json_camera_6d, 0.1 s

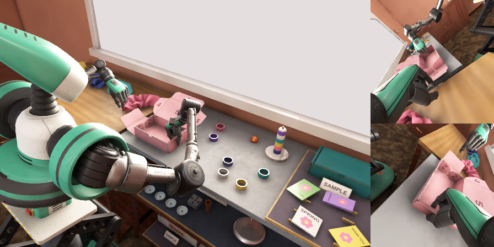R -43 85 1233, 13 87 47, -78 -21 59, 0, tips 15 34 125, 18 52 121, 6 46 62, -10 43 56, -22 42 51. L -327 -90 1383, 15 87 47, -77 -19 61, 5, tips 15 -33 124, 16 -61 125, 6 -44 74, -10 -40 66, -22 -39 59. Base. Camera 1590, 0 -83 -56
{"right": {"position": [-0.043, 0.085, 1.233], "rotation": [-0.614, 0.444, -0.653, -0.779, -0.208, 0.591], "gripper": 0.000, "thumb": [0.015, 0.034, 0.125], "index": [0.018, 0.052, 0.121], "middle": [0.006, 0.046, 0.062], "ring": [-0.010, 0.043, 0.056], "little": [-0.022, 0.042, 0.051]}, "left": {"position": [-0.327, -0.090, 1.383], "rotation": [-0.619, 0.453, -0.642, -0.771, -0.194, 0.607], "gripper": 0.005, "thumb": [0.015, -0.033, 0.124], "index": [0.016, -0.061, 0.125], "middle": [0.006, -0.044, 0.074], "ring": [-0.010, -0.040, 0.066], "little": [-0.022, -0.039, 0.059]}, "base": [0.000, 0.000, 0.000]}

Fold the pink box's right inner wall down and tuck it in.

{"right": {"position": [-0.043, 0.092, 1.238], "rotation": [-0.614, 0.442, -0.654, -0.776, -0.184, 0.604], "gripper": 0.000, "thumb": [0.019, 0.069, 0.108], "index": [0.020, 0.034, 0.112], "middle": [0.006, 0.045, 0.063], "ring": [-0.010, 0.043, 0.056], "little": [-0.022, 0.042, 0.051]}, "left": {"position": [-0.326, -0.089, 1.383], "rotation": [-0.621, 0.449, -0.643, -0.770, -0.192, 0.609], "gripper": 0.005, "thumb": [0.015, -0.032, 0.124], "index": [0.015, -0.061, 0.125], "middle": [0.006, -0.043, 0.074], "ring": [-0.010, -0.040, 0.066], "little": [-0.021, -0.039, 0.059]}, "base": [0.000, 0.000, 0.000]}
